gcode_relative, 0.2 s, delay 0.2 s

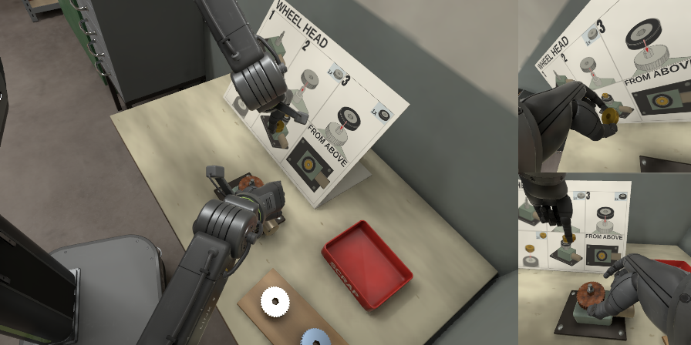R 501 -61 909, -5 63 -78, 100 8 0, 37, tips 13 5 105, 13 73 106, 6 36 62, -9 34 55, -18 33 50. L 574 63 954, 0 0 -100, -64 -77 0, 15, tips 13 -20 104, 13 -57 105, 6 -37 53, -8 -36 47, -18 -35 43. Base. Camera 374 -377 1458, 21 53 -82, 96 -25 9

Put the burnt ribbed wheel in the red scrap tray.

T1 G91 G1 X-0.6 Y4.3 Z-5.0 A0.0 B0.0 C0.0 S41.6
T2 G91 G1 X0.0 Y0.0 Z0.0 A0.0 B0.0 C0.0 S0.4
T2 M100 (thumb) 2.2 0.1 0.8
